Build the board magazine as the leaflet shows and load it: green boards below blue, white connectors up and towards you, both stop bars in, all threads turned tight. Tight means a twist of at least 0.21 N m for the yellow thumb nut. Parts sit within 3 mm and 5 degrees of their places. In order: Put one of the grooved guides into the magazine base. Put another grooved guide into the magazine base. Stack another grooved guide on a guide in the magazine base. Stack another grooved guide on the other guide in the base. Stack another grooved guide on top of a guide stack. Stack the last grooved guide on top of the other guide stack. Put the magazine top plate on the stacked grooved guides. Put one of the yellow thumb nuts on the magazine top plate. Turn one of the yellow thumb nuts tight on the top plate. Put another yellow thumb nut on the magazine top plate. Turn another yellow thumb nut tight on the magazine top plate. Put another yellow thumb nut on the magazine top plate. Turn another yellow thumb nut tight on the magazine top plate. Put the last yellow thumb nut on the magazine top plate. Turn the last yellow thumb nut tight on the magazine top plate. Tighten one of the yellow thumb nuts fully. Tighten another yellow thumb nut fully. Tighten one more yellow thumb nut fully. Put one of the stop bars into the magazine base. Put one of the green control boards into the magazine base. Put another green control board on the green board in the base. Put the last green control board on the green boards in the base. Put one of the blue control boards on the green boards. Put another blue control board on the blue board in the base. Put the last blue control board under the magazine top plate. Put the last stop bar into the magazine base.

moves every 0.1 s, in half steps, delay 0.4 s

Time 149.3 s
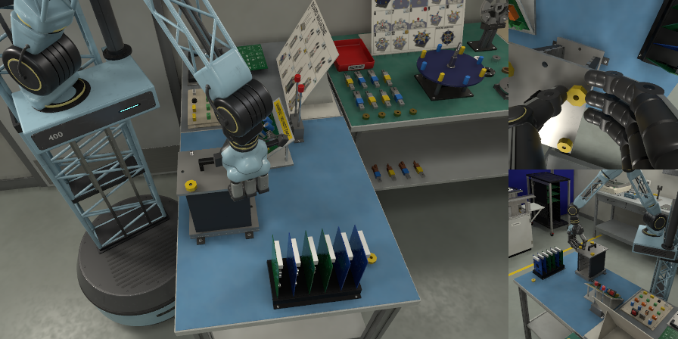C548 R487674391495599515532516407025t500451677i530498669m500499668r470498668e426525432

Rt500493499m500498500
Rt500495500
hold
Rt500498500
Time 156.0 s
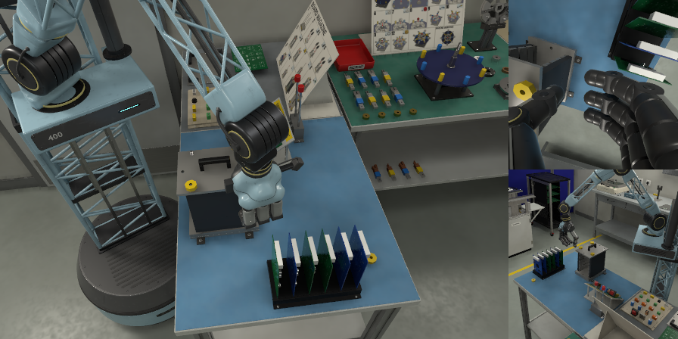C548 R494674371496599512532512406025t500449676i530497669m500497668r470497668e431531423

R439498521
R447498544
R480498559
R510500559e502490536
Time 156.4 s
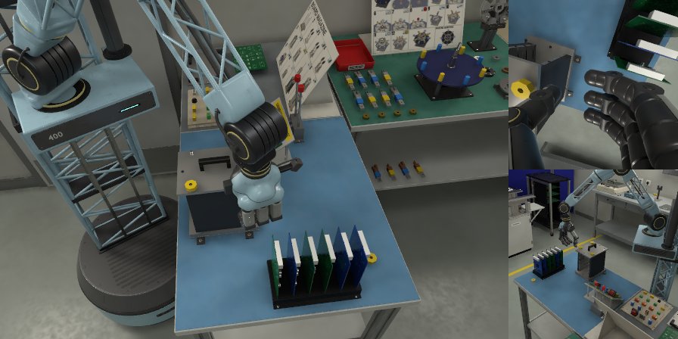C548 R493674371496599511533512406034t500439676i530497669m500497668r470497668e430531423

R521502547
R537500531t500496499
R546500515t500497500
R542500496
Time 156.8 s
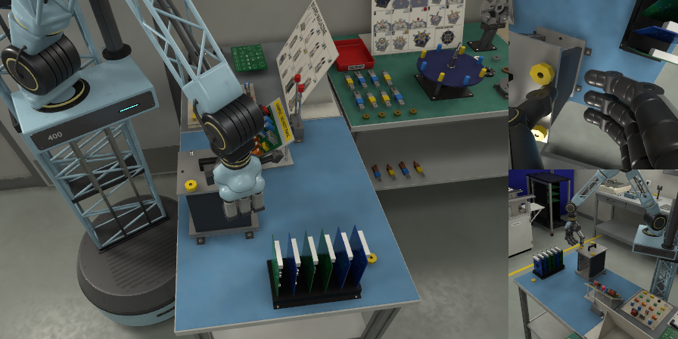C548 R485674379497599511533511406037t500437676i530497669m500497668r470497668e425525427

R535500478t500504502
R528500464t500509502
R521500453t500515502
R501500437t500521502
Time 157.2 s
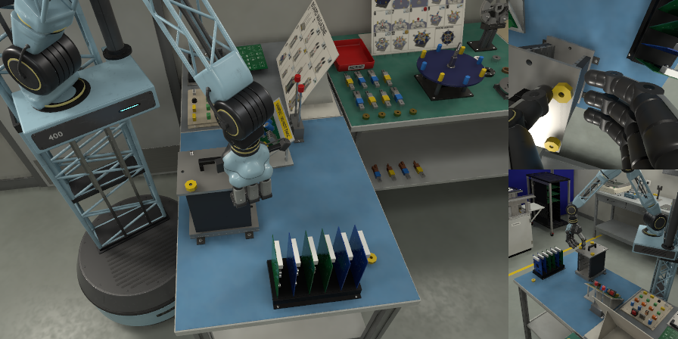C548 R490674386496599511534512407044t500430675i530497669m500497668r470497668e427526431

R481500426t500523501
R481500447t500512499
Rt500497499
Rt500489499
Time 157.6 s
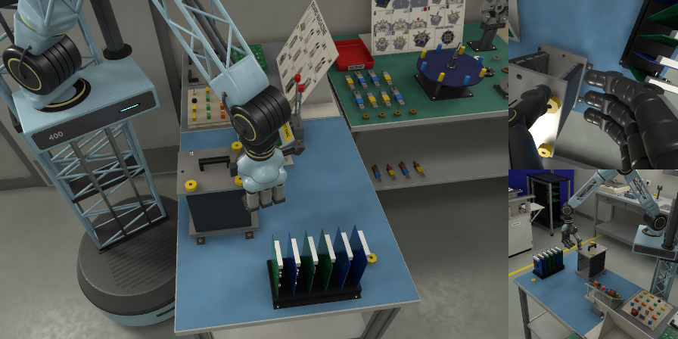C548 R497674381496599512532512406044t500429676i530497669m500497668r470497668e431529428

Rt500488499
R493500500
R465500507
R439500521t500497500
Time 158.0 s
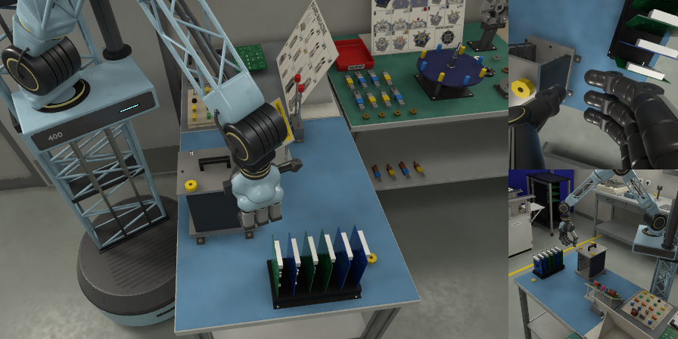C548 R494674371496599512533512406026t500448677i530497669m500497668r470497668e431531423

R447498544
R480498559
R510500559
R522500545
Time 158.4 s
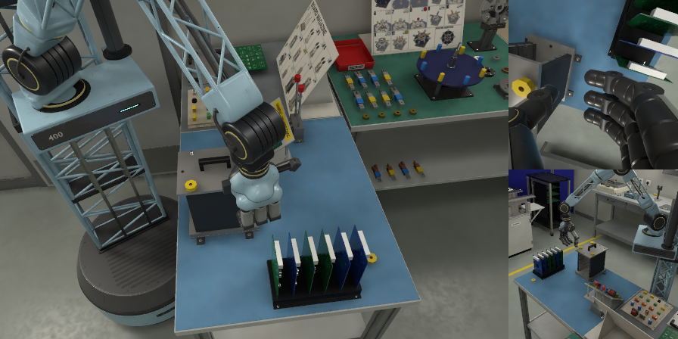C548 R492674372496599511533512406037t500437676i530497669m500497668r470497668e430530424

R535500530t500497500
R543500518t500498500
R542500500t500501501
R536500484t500505501
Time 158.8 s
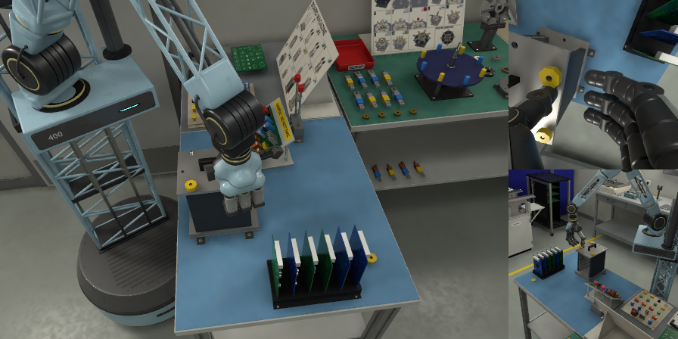C548 R485674381496599511534512407038t500436676i530497669m500497668r470497668e425525428

R525500471t500510502
R518500464t500516502
R518500457t500521502
R523500460t500525501
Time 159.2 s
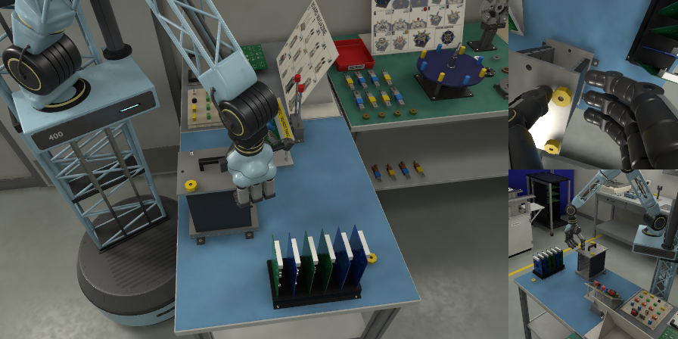C548 R491674386496599511534512407045t500429675i530497669m500497668r470497668e428526430

R520500497t500521499
R512500545t500500499
R487500567t500489499
R465500561t500476499
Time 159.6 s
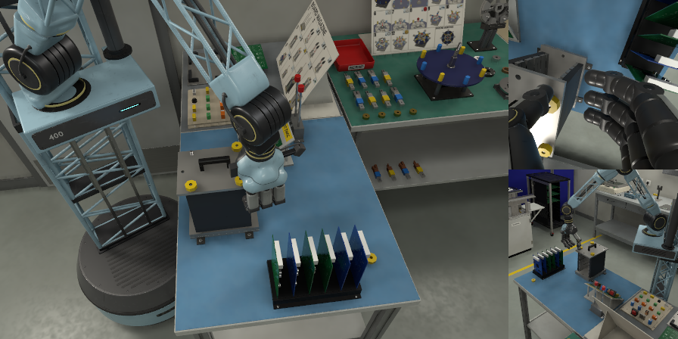C548 R497674381496599511532512406040t500434677i530497669m500497668r470497668e431529428

R444500534t500485499
R438498512t500493499
R457498499t500499500
hold
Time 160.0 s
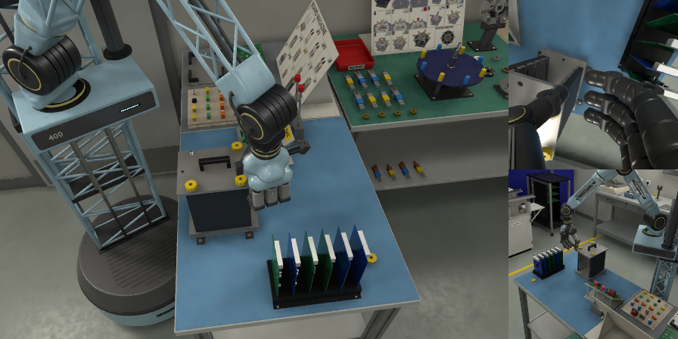C548 R498674385496599511533512406026t500448676i530497669m500497668r470497668e431529429

R500500500
hold
R498500499502502501500
R497500498504510501500
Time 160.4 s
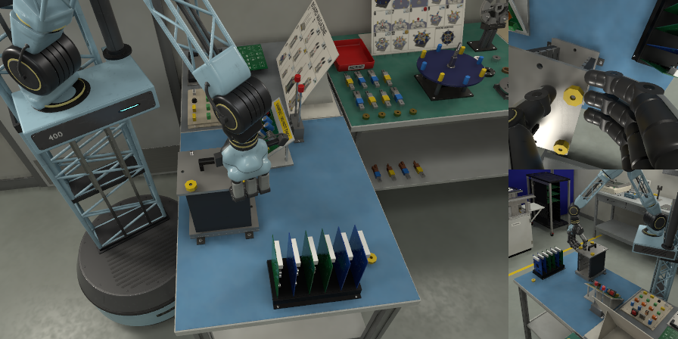C548 R487674390497599511533511406040t500434675i530497669m500497668r470497668e425524432

R497502498506516502500
R494502501504518501500
R494504505502516501500e504502508
R497502505502510501500
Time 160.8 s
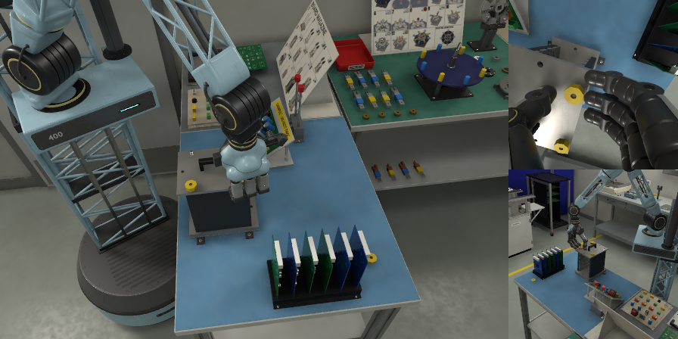C548 R487674390496599512533512406039t500435675i530497669m500497668r470497668e425524432

hold
hold
hold
Rt500516500
